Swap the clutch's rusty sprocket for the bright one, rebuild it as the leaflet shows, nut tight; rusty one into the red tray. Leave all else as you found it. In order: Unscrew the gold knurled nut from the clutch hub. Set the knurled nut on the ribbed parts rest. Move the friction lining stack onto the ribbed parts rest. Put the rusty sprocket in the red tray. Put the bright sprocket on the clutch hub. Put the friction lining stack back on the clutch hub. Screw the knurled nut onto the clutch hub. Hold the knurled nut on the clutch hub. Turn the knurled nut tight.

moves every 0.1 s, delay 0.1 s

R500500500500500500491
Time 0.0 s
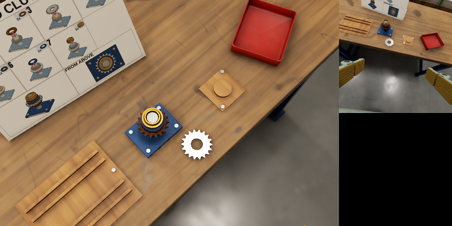C569 R574660281465584543570493571176e643493189

R495501503496508504500
R487503508491521511482
R480504512487530516500
R478504513486533518491
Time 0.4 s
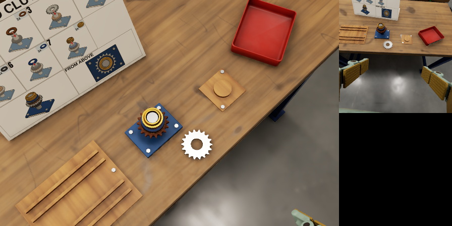C569 R570661283465584542583507555158e641493192

R479503513485533518500
R479503514485533518490
R479504513486533518500
R479504512486533518490
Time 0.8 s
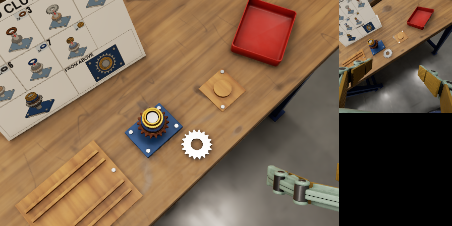C569 R561662289465584542593537503140e634496198

R479504513486533517500
R479504513485533517490
R478504513485533517500
R478504512486533516489
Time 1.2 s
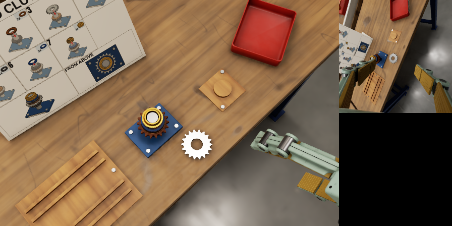C569 R552664295466584541568553449121e628498204

R481504510487529513500
R485503509490523510500
R487502507493519508500
R488502505493519507491
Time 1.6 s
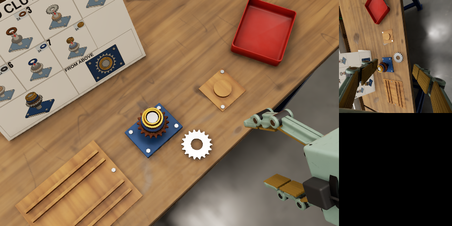C569 R545665299467586539531549418111e622501209

R485503507492523508500
R484504509490527509500
R482503511488532511491
R480505513487534511500
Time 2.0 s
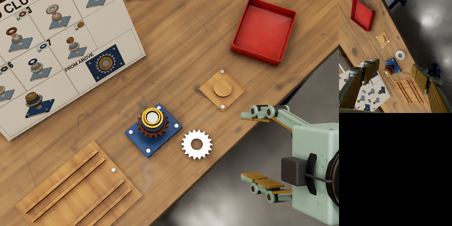C569 R539667302470587538495538408099e617504212

R481505513487533510490
R481504512487534510500
R480505512488535510490
R480505512488536510500
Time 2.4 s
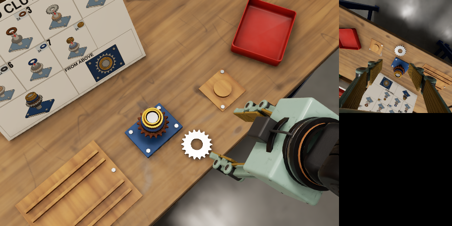C569 R530669308476591534444515419080e610508218

R480505512488537509493
R480506513488537509500
R479505513489538508500
R480506512489538507500
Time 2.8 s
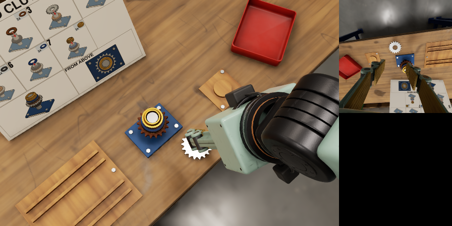C569 R521671313482594529408494461068e601514224

R480506512490538507500
R480507512491539507500
R480507512491539506500
R480507512491539505500
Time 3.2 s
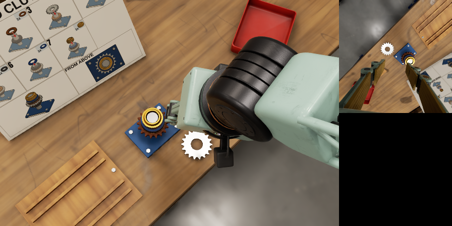C569 R513674318489597522404484521068e592522231

R480507513491539504500
R480508512492539504500
R480509512493539503500
R481509512493539503500
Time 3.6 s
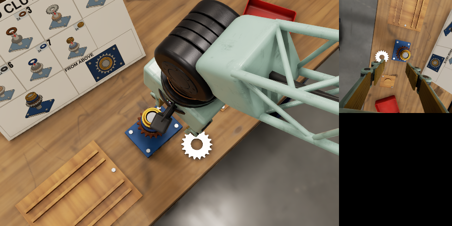C569 R504677324495599514434486573068e583533239

R481510512493539502500
R482512512494540502500
R482514510495540501500
R486515508495538501500
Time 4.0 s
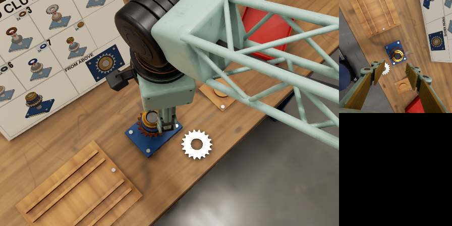C569 R496681329499600505488495599068e575546248

R489516507496532500500
R495510504498518500500
R498504501500506501500
hold
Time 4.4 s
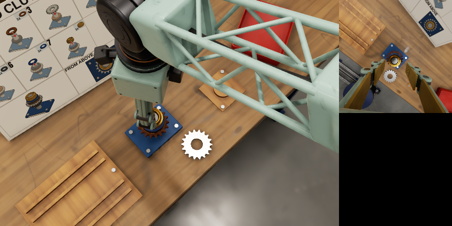C569 R492686331501600500526500597068e569556254

hold
R499507499500506501497
R498513498500512500500
R497517498500515500500
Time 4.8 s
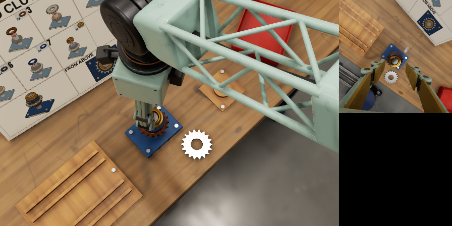C569 R492687331500600500530500595067e570556254

R497516498500515500500
R499516499500512501500
R499518500500508501500
R500517500500505500500
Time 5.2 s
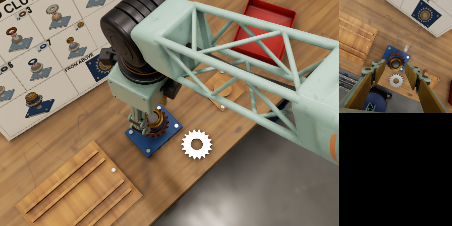C569 R491695330500600500550500586065e568559255

R500515500
R500511500
R500507500
R500503500
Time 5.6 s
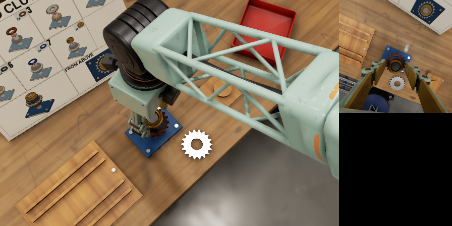C569 R491701330500600500553500585065e566562257

hold
hold
R500500499500500500460
R500501500500500500460
R500500500500500500460
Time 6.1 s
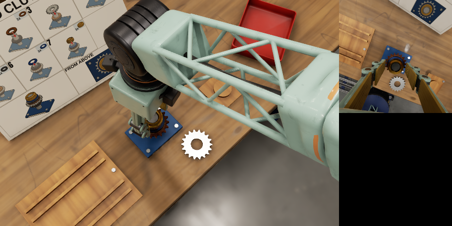C569 R491702330500600500553500585064e566562257

R500500500500500500460
R500500499500500500460
R500500499500500500490
R500500500500500500490
R500500500500500500490
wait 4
R500500499500482500500
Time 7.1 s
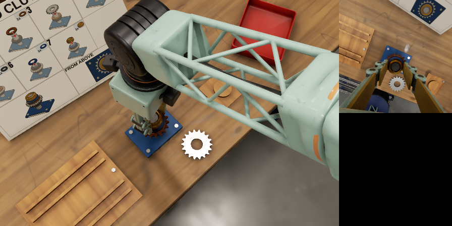C569 R492702330500600500553500585049e566562257

R500500499500465500500
R500500499500459500500
R500500500500459500500
R500500500500459500500
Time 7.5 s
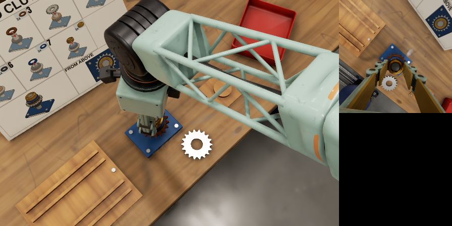C569 R492702330500600500523500597049e566562257

R500500500500459500500
R500500499500459500500
R500500499500459500500
R500500500500459500500
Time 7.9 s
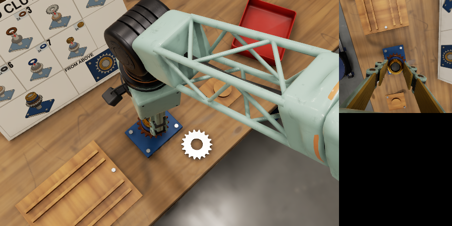C569 R492702330500600500454500589049e566562257

R500500500500460500500
R500500500500460500500
R500500500500459500500
R499500500500459500500
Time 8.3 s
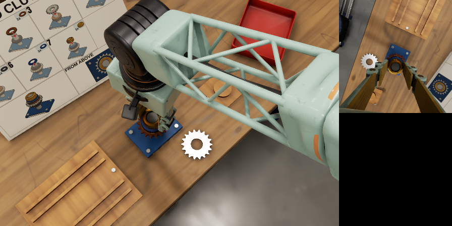C569 R492702330500600500411500546049e566562257

R499500500500460500500
R499500500500460500500
R500500500500459500500
R500500500500459500500
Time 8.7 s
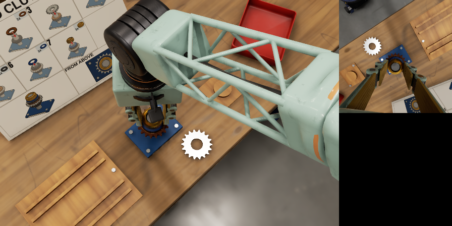C569 R492701330500600500401500486049e566562257

R499500500500460500500
R499500500500460500500
R499500500500459501500
R499500500500459501500
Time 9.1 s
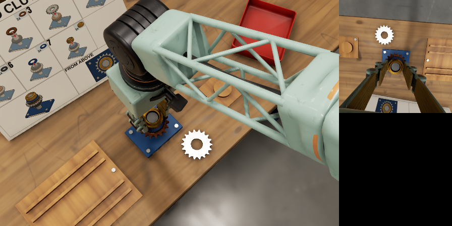C569 R492701330500600500427500432049e566562257

R499500500500460501500
R499500500500460500500
R499500500500459500500
R499500500500459500500
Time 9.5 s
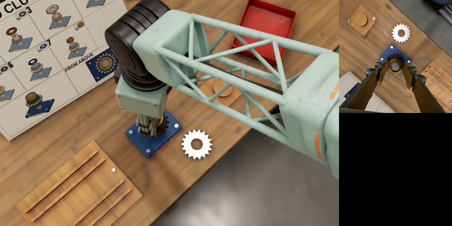C569 R492701330500600500480500402049e566562257

R499500500500459500500
R499500499500460500500
R499500499500460500500
R499500499500459500500
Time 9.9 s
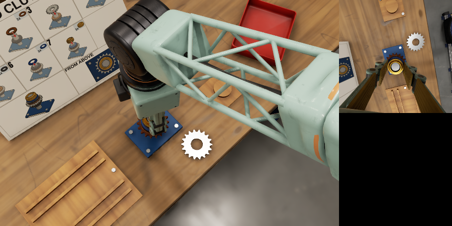C569 R492701330500600500541500409049e566562257

R499500500500459501500
R499500500500460501500
R499500499500460500500
R499500499501459500500
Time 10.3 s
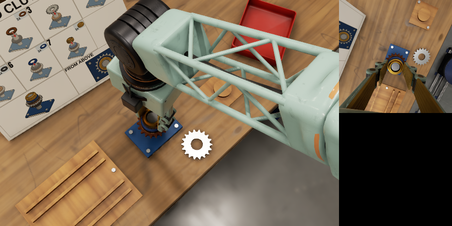C569 R492701330500600500586500449049e566562257

R499500499500459500500
R499500499499459500500
R500500499499460500500
R500500499500460501500
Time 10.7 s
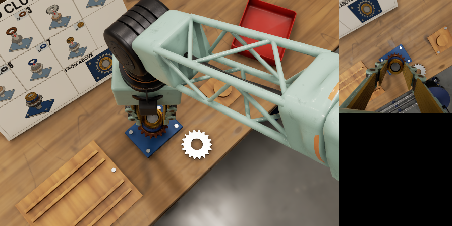C569 R492701330500600500600500509049e566562257

R500500499500464501510
R499500499500479500508
hold
hold
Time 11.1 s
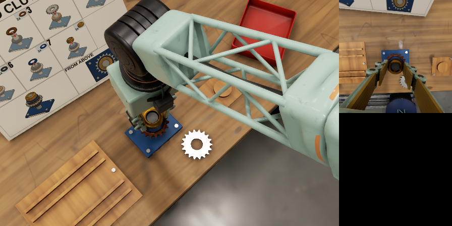C569 R492701330500600500584500555049e566562257

hold
hold
R500500500500506500500
R500500500500521500500
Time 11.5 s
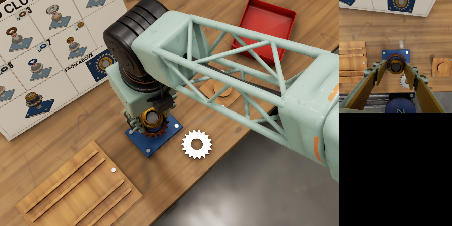C569 R491701330500600500584500554057e566562257

R500500500500534500500
R500500500500540500500
R500500500500541500500
R500500500500541500500
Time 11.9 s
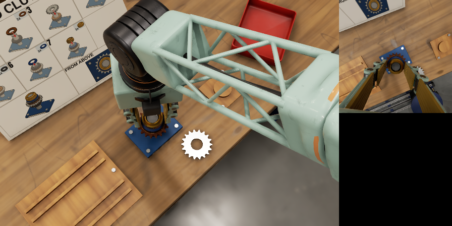C569 R491701330500600500600500506057e566562257

R500500500500541500500
R500500500500540500500
R500500500500540500500
R500500500500541500500
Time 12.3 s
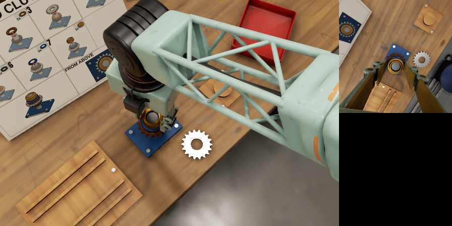C569 R491701330500600500585500447057e566562257

R500500500500541500500
R500500500500540500500
R500500500500540500500
R500500500500541500500
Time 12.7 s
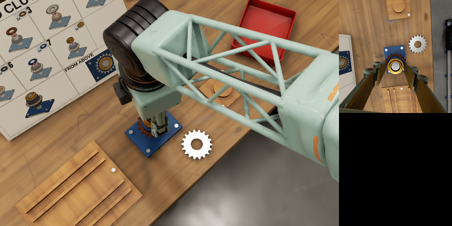C569 R491701330500600500538500408057e566562257

R500500500500541500500
R500500500500540501500
R500500500500540501500
R501499500500540500500
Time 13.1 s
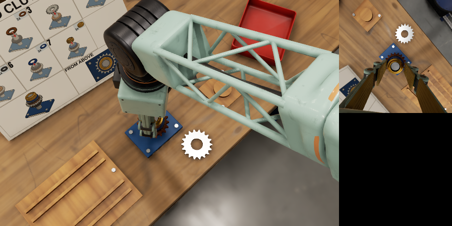C569 R491701330500600500478500403057e566562257

R500500500499541500500
R500500500499541500500
R500500501500540500500
R500500500500540500500
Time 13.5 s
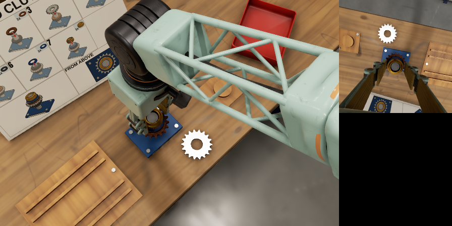C569 R492701330500600500425500434057e566562257

R500500499500540500500
R500500500500541500500
R499500500500541500500
R500500500500540500500
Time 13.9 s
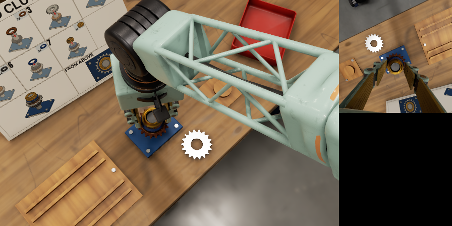C569 R492701330500600500402500482057e566561257

R500500500500540500500
R500500500500540500500
R500500500500540500500
R500500500499541500500
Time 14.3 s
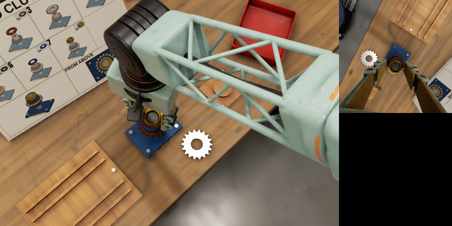C569 R491701330500600500413500549057e566562257

R500499500500541500500
R500500500500540500500
R500500499500540500500
R500500500500541500500
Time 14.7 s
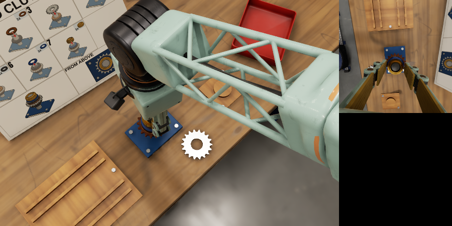C569 R491701330500600500457500590057e566562257

R500500500500541500500
R500500500500540500500
R500501500500540500500
R500500500500541500500
